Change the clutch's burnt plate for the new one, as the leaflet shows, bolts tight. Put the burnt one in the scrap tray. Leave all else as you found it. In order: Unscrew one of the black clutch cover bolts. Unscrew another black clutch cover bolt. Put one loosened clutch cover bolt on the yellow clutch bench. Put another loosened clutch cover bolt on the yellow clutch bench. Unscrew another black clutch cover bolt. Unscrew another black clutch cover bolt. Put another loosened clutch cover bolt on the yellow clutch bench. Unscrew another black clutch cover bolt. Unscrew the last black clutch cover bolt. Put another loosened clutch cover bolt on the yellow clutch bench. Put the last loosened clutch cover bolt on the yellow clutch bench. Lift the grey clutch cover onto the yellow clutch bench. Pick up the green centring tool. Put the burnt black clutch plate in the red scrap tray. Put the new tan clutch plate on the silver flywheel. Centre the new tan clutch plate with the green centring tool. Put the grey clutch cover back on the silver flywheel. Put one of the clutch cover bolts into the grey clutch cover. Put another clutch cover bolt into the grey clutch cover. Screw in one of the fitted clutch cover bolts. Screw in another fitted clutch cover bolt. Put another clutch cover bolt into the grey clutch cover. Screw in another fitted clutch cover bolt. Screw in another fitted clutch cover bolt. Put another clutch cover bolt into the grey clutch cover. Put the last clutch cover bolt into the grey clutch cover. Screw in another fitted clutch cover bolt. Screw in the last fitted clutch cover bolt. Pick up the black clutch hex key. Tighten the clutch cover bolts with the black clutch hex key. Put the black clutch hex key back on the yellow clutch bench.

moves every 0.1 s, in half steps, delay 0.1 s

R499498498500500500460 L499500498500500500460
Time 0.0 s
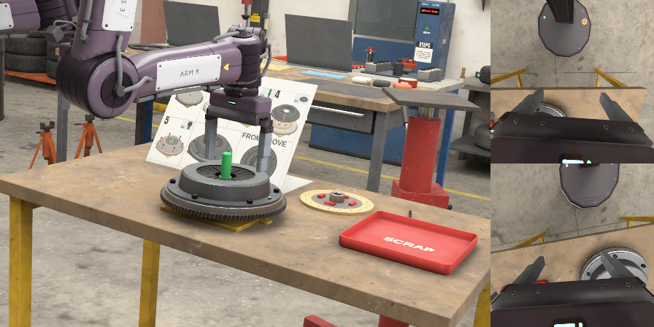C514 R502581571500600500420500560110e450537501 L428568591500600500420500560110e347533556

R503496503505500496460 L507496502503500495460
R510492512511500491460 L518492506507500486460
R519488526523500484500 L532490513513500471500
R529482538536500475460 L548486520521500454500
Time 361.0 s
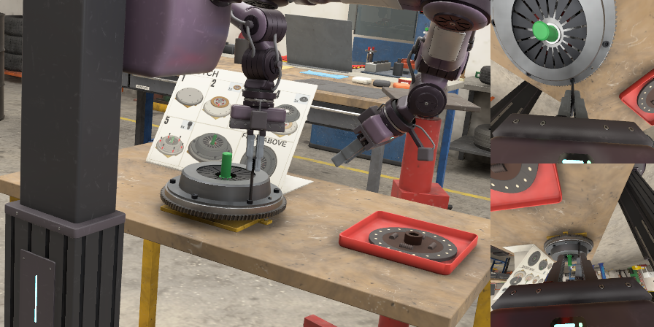C514 R553579586441571539445500417030e571495494 L512592606500599487600501506005e457494655

L499502491517492500500
L499504491520498500500
L499506491516506501500
L498504494508506501500
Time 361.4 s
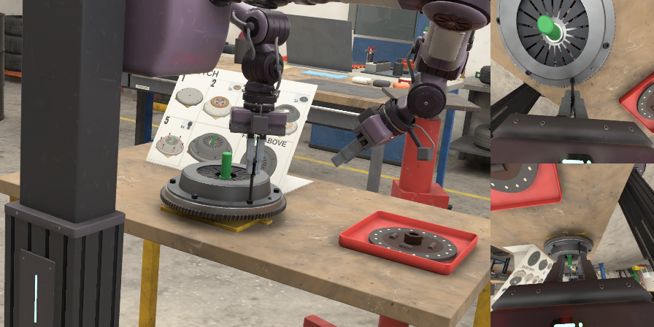C514 R553579586441571539445500417030e571495494 L513594604500600499600500507005e464493650

hold
hold
hold
L496500501500516500500
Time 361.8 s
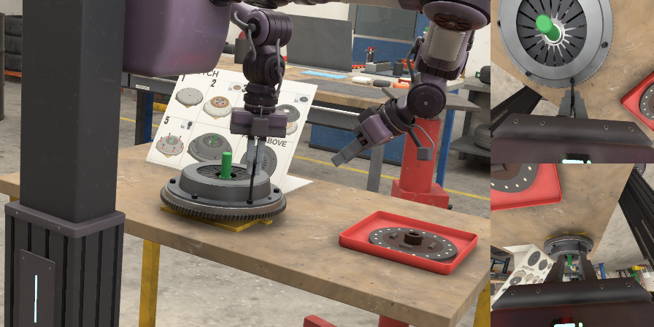C514 R553579587441571539445500417030e571495494 L513594603499600500600501506005e464493649

L494500499500530500500
L494500499502534499500
L494500499502536499500
L496500501500538500500
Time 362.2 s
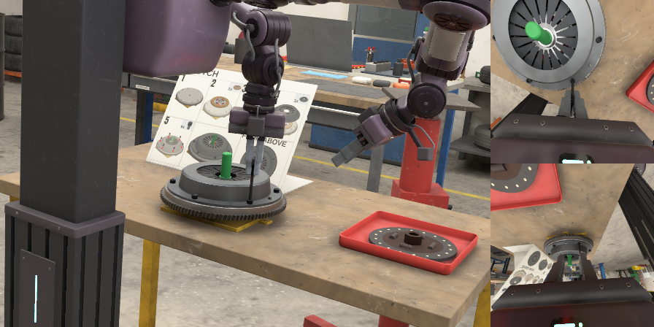C514 R553579586441571539445500417030e571495494 L512594603499600501599501484006e465491649

L496500501499538498500
L496500501500526497500
hold
hold
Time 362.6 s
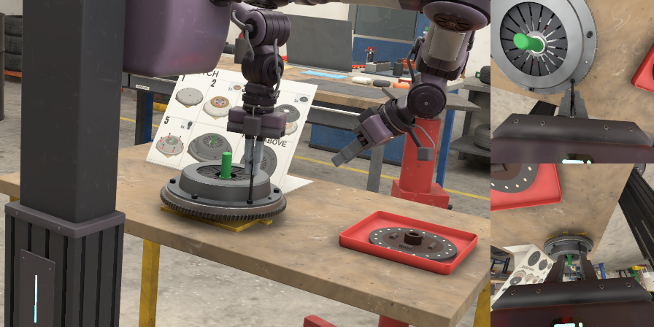C514 R553579586441571539445500417030e571495494 L512594603499600501595501469006e465490648

L497500500500518497500e505486494
L496500501499528498500
L496500501499522498500
hold
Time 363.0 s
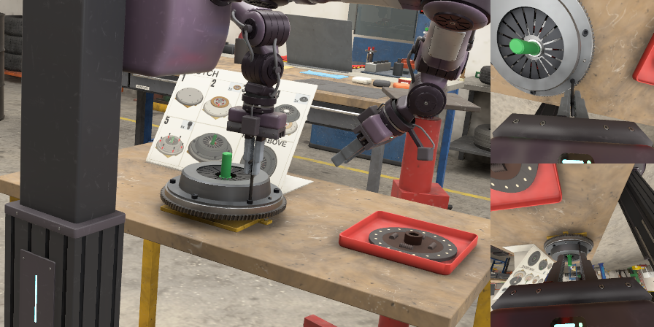C514 R553579586441571539445500417030e571495494 L512594604499600500591501459007e465488648

hold
L497500500500494497500
L497498500500482497500
L499498498500478497500
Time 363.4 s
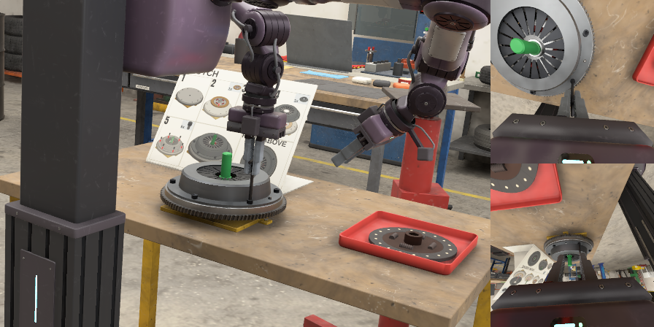C514 R553579586441571539445500417030e571495494 L512594604499600501594501466006e465489648

L499498498500476497500
L499498498500474500500
L499498498500474500500
L499492498500484500500
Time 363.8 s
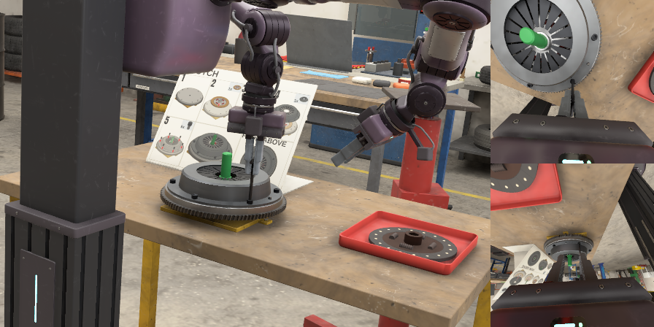C514 R553579587441571539445500417030e571495494 L512593604500600501598500482005e465490649

L496484498
L492478496500498500500
L481474491500498500500
L459482481500496500500
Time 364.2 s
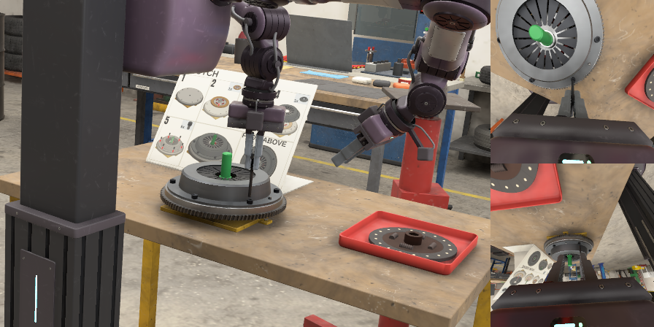C514 R553579586441571539445500417030e571495494 L511590603500600501599500488005e464489649

L438494473500492500500
L428500479500488500500
L423500489500488500500
L422502505500490500500
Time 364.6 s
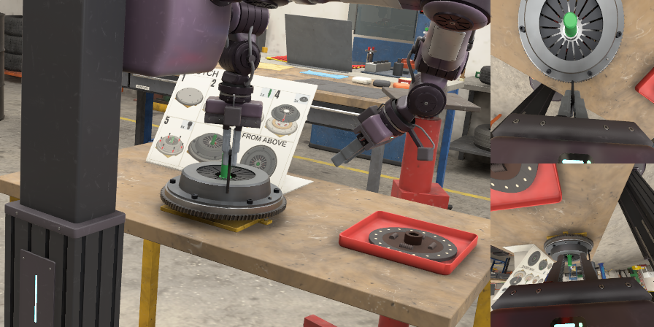C514 R553579586441571539445500417030e571495494 L498589599500600501600500494005e460490653

L426502517498490501500
L438502520498490501500e457494526
L453502520
L469500512500498500500
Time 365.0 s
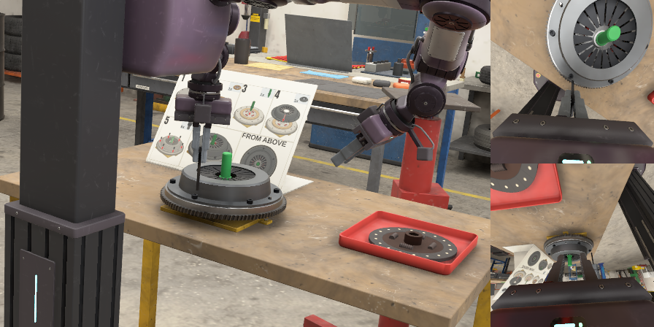C514 R553579587441571539445500417030e571495494 L483589603500600500600500502005e451490659

L483500507
L492500503
hold
hold
L501498502497500500500
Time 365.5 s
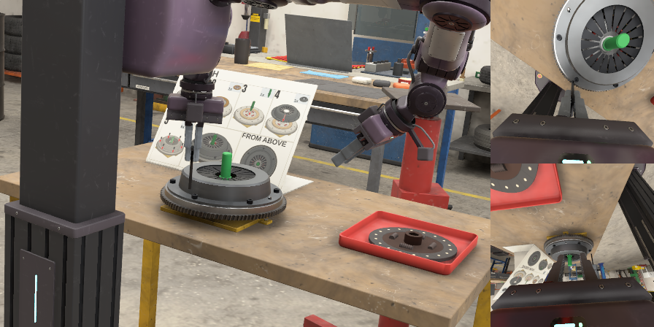C514 R553579586441571539445500417030e571495494 L481589604500600500600500502005e447489661

L506498505492500499500
L509502509484502499500
L510504510483504500500
L505508506487502499500
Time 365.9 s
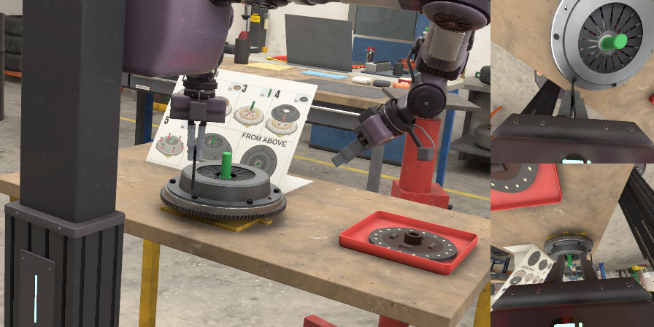C514 R553579586441571539445500417030e571495494 L482589605500600494600500501005e443490664

L500510503492500499500
L498510501
L499508498
L497506500500498500500
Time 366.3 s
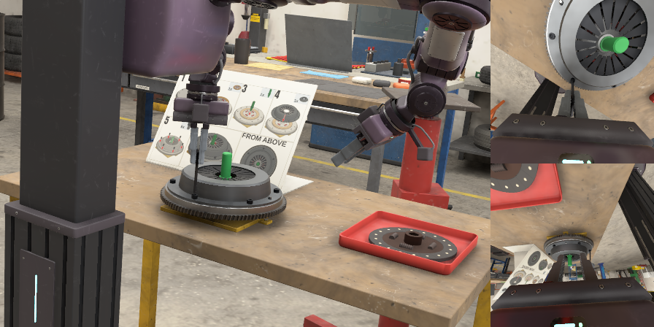C514 R553579587441571539445500417030e571495494 L483592607500599487600500501005e438492665

L497502502503496500500
L499500498510492500500
L500502493517492500500
L499506491518498501500
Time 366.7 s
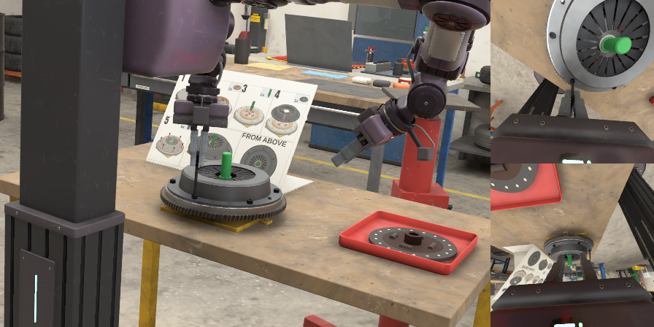C514 R553579586441571539445500417030e571495494 L483593606500600491600501505005e443493663

L499506491516506501500
L498504494510506500500
hold
hold
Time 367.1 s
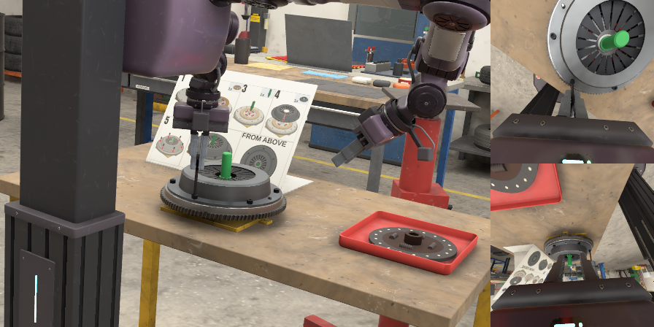C514 R553579586441571539445500417030e571495494 L484594604499600501600501503005e450492660

L496500501499514498500
L494500499499530498500
L494500499500534500500
L497500500500536500500
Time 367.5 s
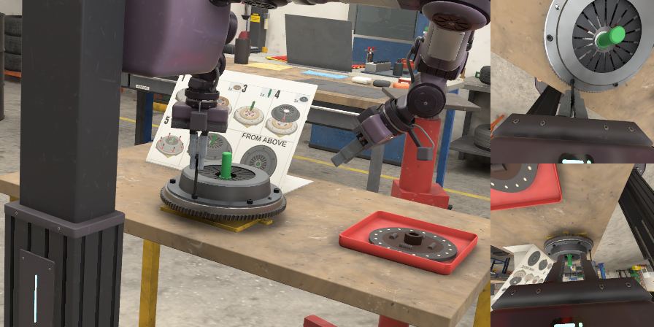C514 R553579587441571539445500417030e571495494 L483594604500600501599500489005e449492660

L496500501500540500500
L496500501502538499500e506486495
L497500500500526497500
hold
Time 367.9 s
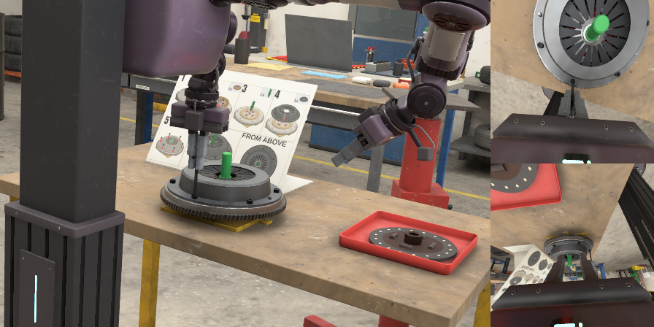C514 R553579586441571539445500417030e571495494 L483594604499600501595501468006e450490660

hold
hold
L497500500499516498500
L497500500499526498500
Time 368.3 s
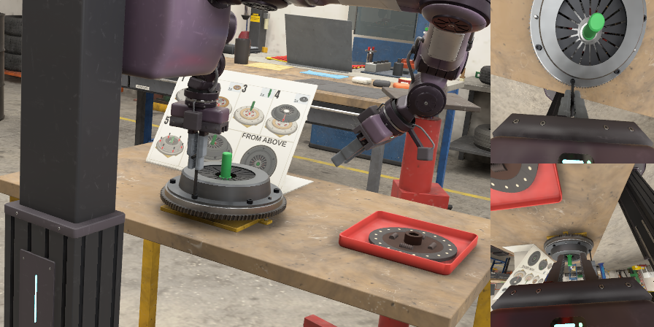C514 R553579586441571539445500417030e571495494 L483594604499600501593501464006e450489660

L497500500500522497500
hold
hold
L497500500499494498500
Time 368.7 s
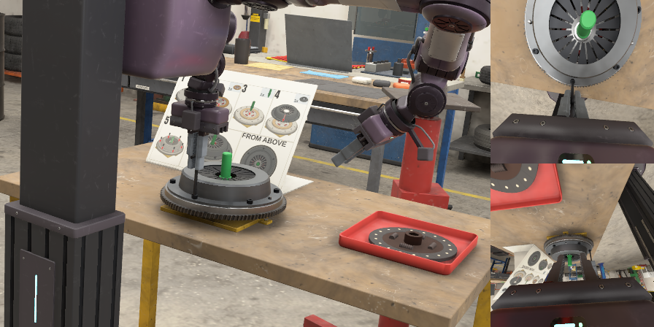C514 R553579586441571539445500417030e571495494 L483594604499600501590501456007e451489659

L497498500499484498500
L499498498500480497500
L499498498500478497500
L499498498500476500500
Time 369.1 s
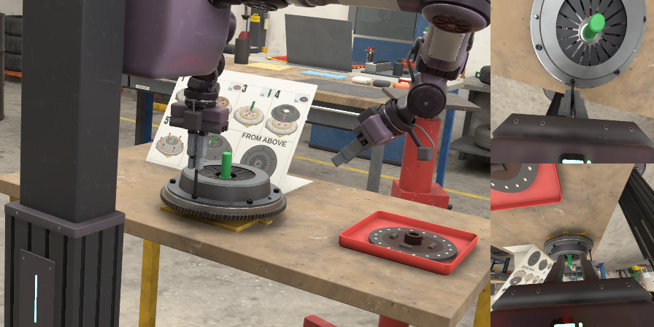C514 R553579587441571539445500417030e571495494 L483594604500600501595500468005e450490660

L499498498500476500500
L499492498500484500500
L497484500
L497468500
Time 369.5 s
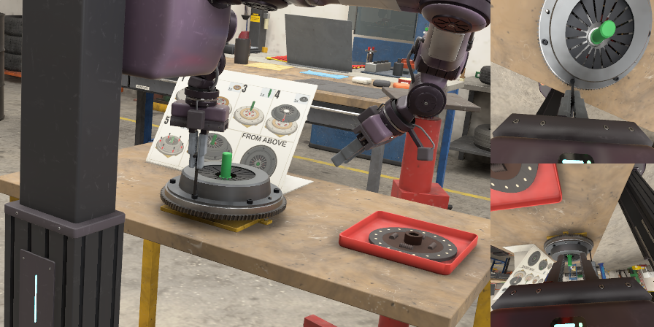C514 R553579586441571539445500417030e571495494 L483592604499600501598501482005e449490660

L497454500500500497500e491464501
L494438502498506487500
R496498501500500500494 L492430506495514476500
R481496511 L497442520491518467500
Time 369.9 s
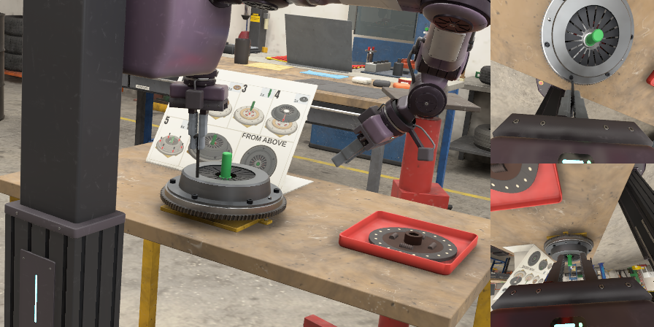C514 R553579586441571539445500417030e571495494 L483581605507600500597493479005e445484662

R462492523 L508462531488522459500
R439488539 L517480537485524456500
R420484553 L524492540483524456500
R409482561 L529498543481522457500
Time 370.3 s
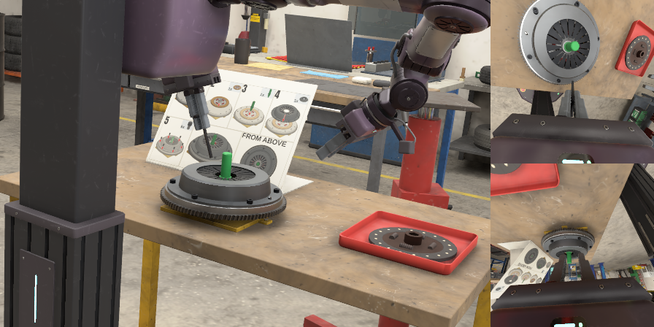C514 R543577593441571539445500417024e572496496 L486574612535593486586462465005e415484669

R405482564 L533498545482522459500e388538478
R407482563 L533498542484520465500
R406482561 L531500536484516472500
R412484556 L523500525489510481500
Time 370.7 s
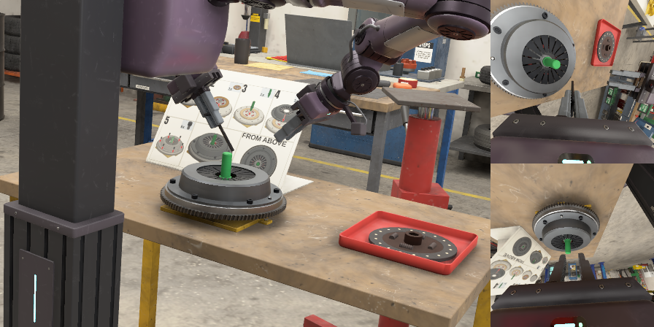C514 R520573610441571539445500417024e579500513 L494573622556575465564434461005e388494666

R423484551 L513498515495506489500
R446488534 L505498506
R469492518
R486496505 L499500496
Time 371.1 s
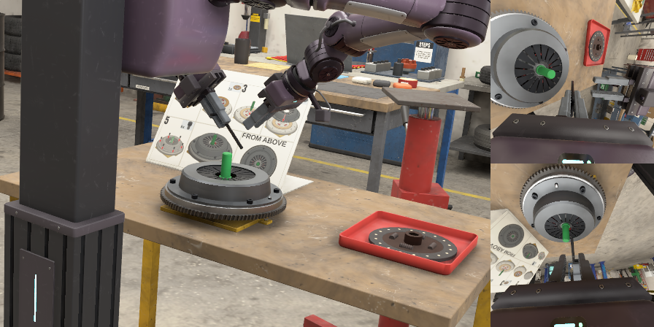C514 R508571619441571539445500417024e581503526 L496573625559571462559430461005e387495665

R494498499
hold
hold
hold
L499498498
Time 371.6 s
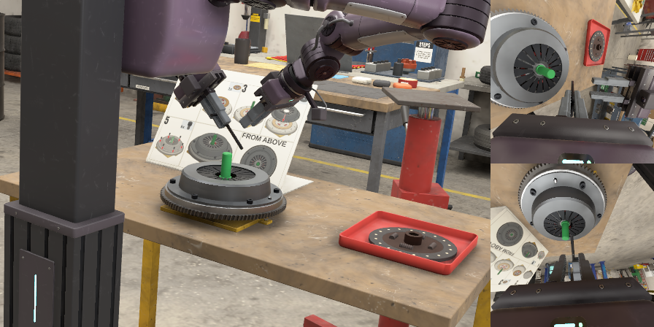C514 R507571619441571539445500417024e581503526 L496574624559571462559430461005e387495666

R500500497
R502500496 L500498497
hold
hold
hold
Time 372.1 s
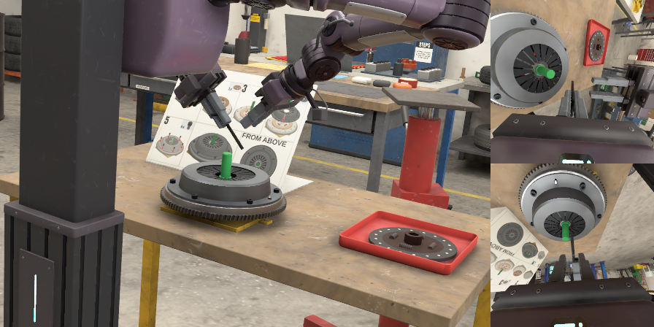C514 R508571619441571539445500417024e581503526 L497573624559571462559430461005e387495666

R491508501
R484518505
R475528510501502502500
R472532516
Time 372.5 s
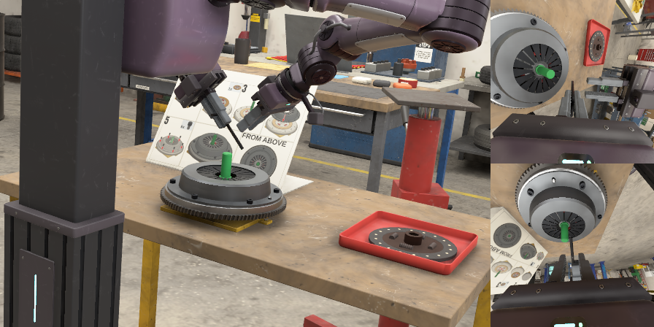C514 R505575620441570539444500417024e580506529 L497573624559571462559430461005e387495666

R473528514
R481518509
R490510503
R497502500500500500500
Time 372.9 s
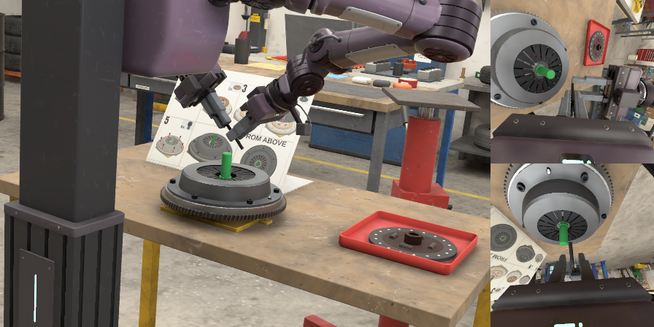C514 R501580623441570540444500417024e580509534 L496573624559571462559430461005e387495666

hold
R499498498500500500476
hold
hold
hold
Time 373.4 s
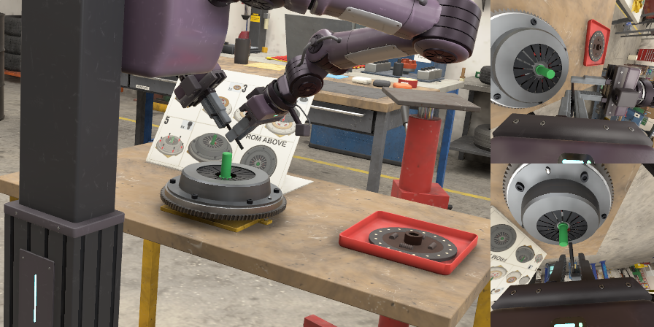C514 R501580623441570539444500417010e580509534 L497573624559571462559430461005e387495666

hold
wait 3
L499498498500500500525
hold
hold
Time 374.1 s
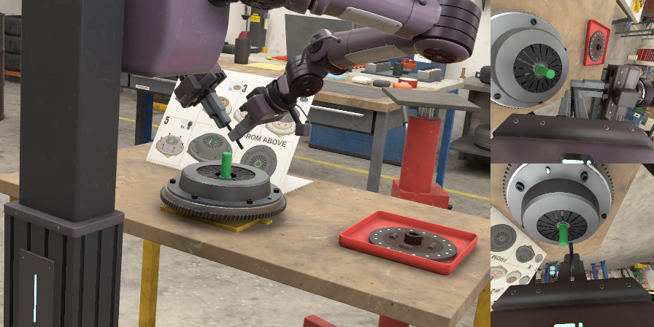C514 R501580623441570539444499417006e580509534 L496573624559571462559430461005e387495666

hold
hold
hold
L491492501
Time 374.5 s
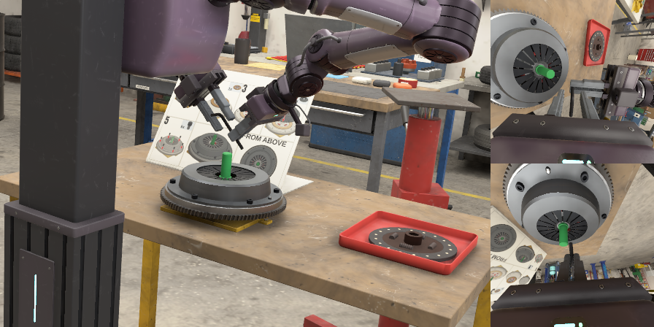C514 R501580623441570539444500417006e580509534 L497573624559571462559430461030e387495666

L481478509
R508498497 L461464521501500502500
R526500496e503484490 L435456537505500506500
R547500493498494497500e505478489 L418466550512500516540
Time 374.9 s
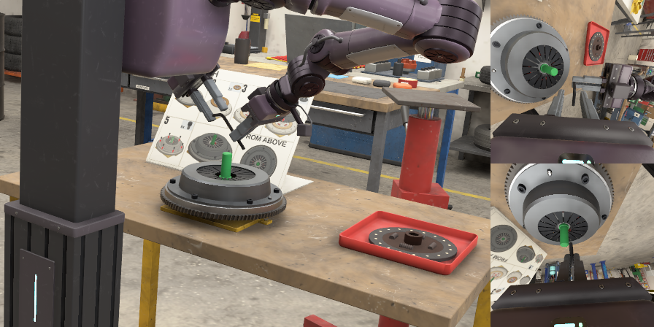C514 R502580623441570539444499417006e580509534 L490568628558572462560431460030e381493663

R568502488495482494500 L410494556517500527540
R583504484495470489500 L409514559521500536540
R588504485494464485500 L409522561522500541540e498480497
R585506485493460483500 L407522563525500541540e508476501
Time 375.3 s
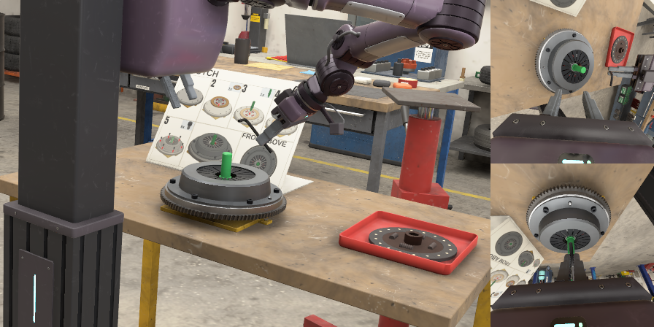C514 R521581620440576525462500408006e581503533 L468568643538589476575455451055e369487656

R580506484494458482500 L406522561526500543500
R577504484496458481500 L405520559525500541500
R577504484497456480500 L406518558524500540500
R578502485499456478500 L420514550520500530500
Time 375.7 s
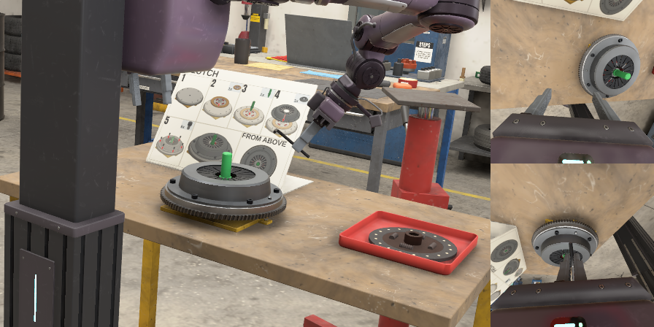C514 R539582616447584504493500400006e581497543 L448572657510599494583488446080e370485657

R578502485502456479500 L443510537513502521500
R578504485502454479500 L464506521507502512500
R578504488504454478500e489460545 L485502506
R579504490506454478500e485452541 Le505494504
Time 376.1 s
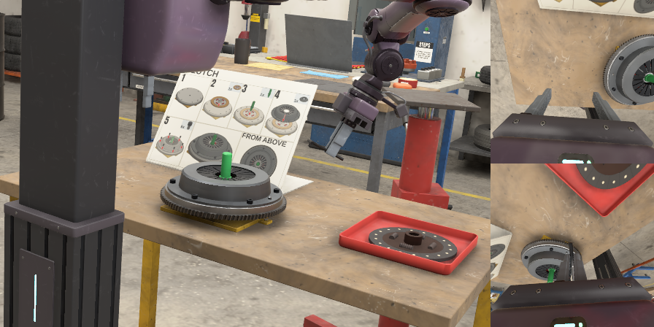C514 R556583614462592489527500404006e579490552 L440574663500600500583500445080e370485656

R579502490507454480500
R579502490509454481500
R579504490510456483500
R580504491513456483500
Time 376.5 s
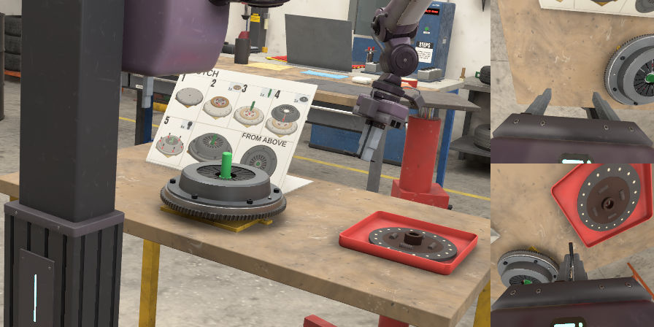C514 R572584612477596485555500417006e578484555 L440574663500600500583500445080e370484656

R581502493514456485500
R581502493515458487500
R584500493516460488500
R584500493515462489500e507512480
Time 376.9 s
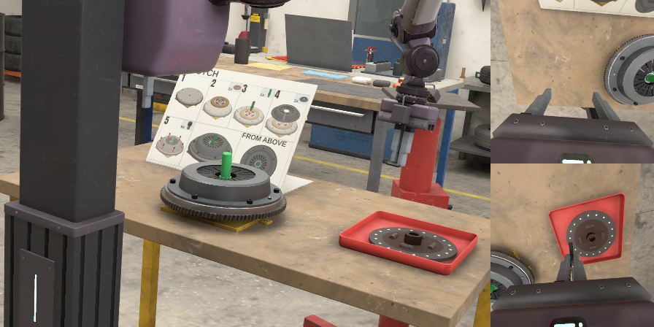C514 R593585610494599492582501442006e579481551 L440574663500600500583500445080e370484656

R582502494514464492500e507520483
R571502493511472495500e505518489
R551500495506482495500e504520495
R528498497505490496500e502514499
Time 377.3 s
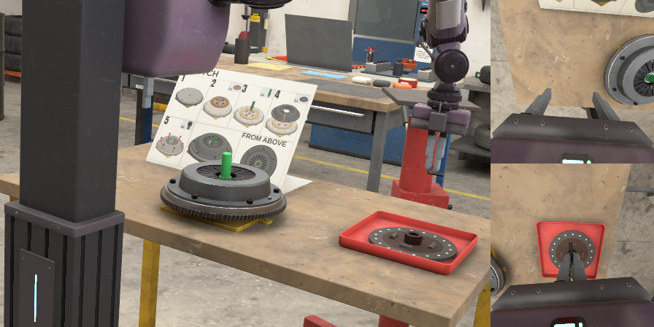C514 R607585609499600499592501460006e580484548 L440574663500600500583500445080e370485656

Re500506503
hold
hold
hold
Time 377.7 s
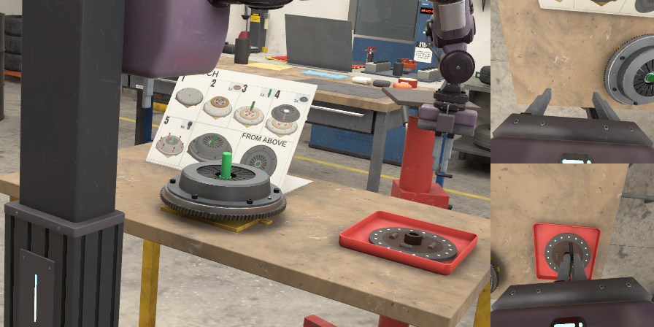C514 R610585609500600500593500463006e580486546 L440574663500600500583500445080e370485656

hold
B500500501
B507499508
B518499520
B528499532
B534499538
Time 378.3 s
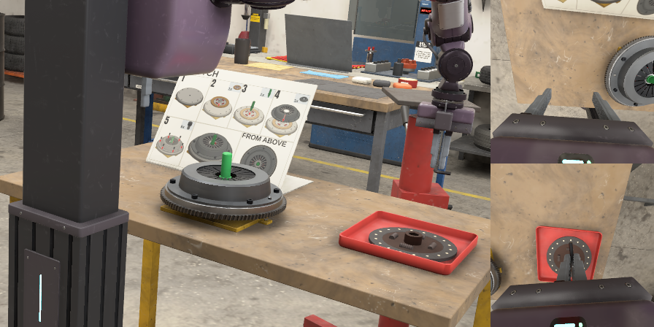C514 R610584618500600501594500466006e584486560 L438573665500600500586500448080e368485657

R499502506 B534499538
B529499532
B518499521
hold
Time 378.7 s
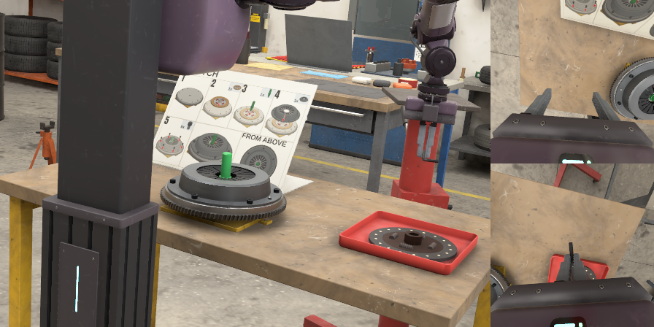C514 R610586647500600499597500476006e589486580 L435574677500600499590500457080e366485659

hold
hold
hold
hold
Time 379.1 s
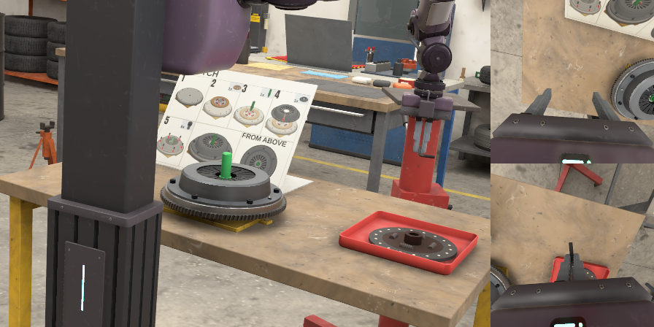C514 R609584647500600501597500477006e590486582 L433573675500600500591500458080e364485658

hold
hold
hold
L496496493
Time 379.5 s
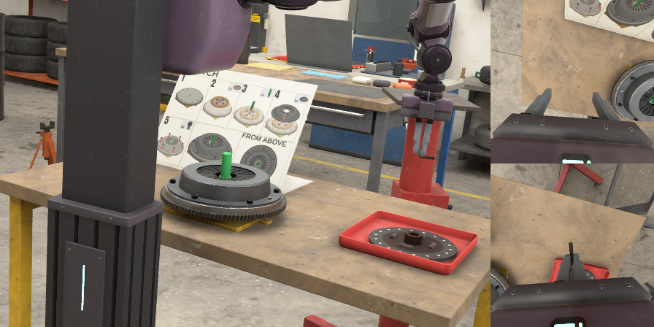C514 R609585649500600500597500477006e589486583 L434574677500600499591500458080e365485659

hold
R499504498 L500500500
R498522501
R500544500
